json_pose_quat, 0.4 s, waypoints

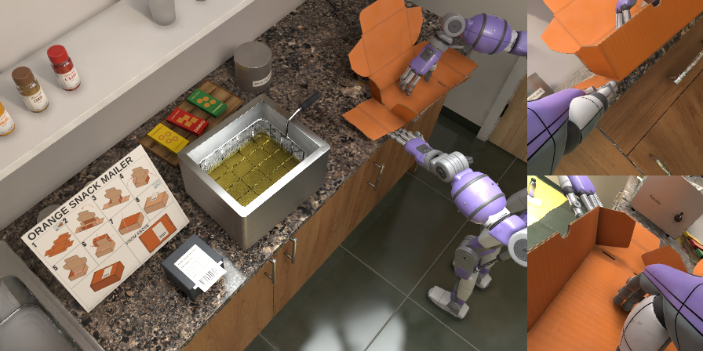R 497 -31 927, 2 1 -100, 16 99 1, 80, tips 15 0 125, 21 95 125, 3 95 125, -13 96 121. L 352 207 877, 25 -9 -97, -91 33 -26, 24, tips 56 -104 74, 27 -140 100, 7 -144 111, -17 -144 98. Base. Camera 25 1225 2234, 38 -40 -83, -73 -68 -1
{"right": {"position": [0.497, -0.031, 0.927], "rotation": [0.009, 0.078, 0.997, 0.004], "gripper": 0.080, "thumb": [0.015, 0.000, 0.125], "index": [0.021, 0.095, 0.125], "middle": [0.003, 0.095, 0.125], "ring": [-0.013, 0.096, 0.121]}, "left": {"position": [0.352, 0.207, 0.877], "rotation": [0.078, -0.568, 0.812, -0.107], "gripper": 0.024, "thumb": [0.056, -0.104, 0.074], "index": [0.027, -0.140, 0.100], "middle": [0.007, -0.144, 0.111], "ring": [-0.017, -0.144, 0.098]}, "base": [0.000, 0.000, 0.000]}

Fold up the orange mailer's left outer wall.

{"right": {"position": [0.496, -0.032, 0.913], "rotation": [0.002, 0.077, 0.997, 0.002], "gripper": 0.081, "thumb": [0.014, 0.002, 0.125], "middle": [0.002, 0.103, 0.126], "ring": [-0.013, 0.095, 0.121]}, "left": {"position": [0.370, 0.214, 0.923], "rotation": [0.041, -0.446, 0.891, -0.080], "gripper": 0.030, "index": [0.027, -0.144, 0.096], "middle": [0.003, -0.155, 0.101], "ring": [-0.017, -0.145, 0.098]}, "base": [0.001, 0.000, 0.000]}
